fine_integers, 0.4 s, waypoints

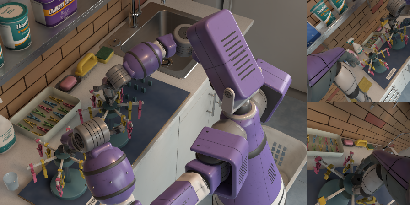R 530 -43 227, 0 0 -100, 73 -69 0, 24, tips 14 26 124, 23 66 125, 6 65 125, -10 42 56. L 328 399 450, 0 0 -100, -92 39 0, 90, tips 15 6 124, 23 -99 125, 6 -99 125, -10 -40 66. Base. Camera -262 1072 1477, 35 -65 -68, -88 -48 1
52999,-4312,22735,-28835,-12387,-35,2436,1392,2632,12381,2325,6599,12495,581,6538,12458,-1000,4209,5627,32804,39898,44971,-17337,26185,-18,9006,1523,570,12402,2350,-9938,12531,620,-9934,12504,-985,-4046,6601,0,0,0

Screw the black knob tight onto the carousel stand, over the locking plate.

52961,-4244,22701,-31401,-1030,71,1070,1730,4484,11904,2207,5706,12243,559,5781,12111,-997,4192,5630,32925,39888,44933,-17345,26200,-17,9016,1519,561,12405,2352,-9902,12570,614,-9961,12574,-984,-4060,6631,6,-12,0
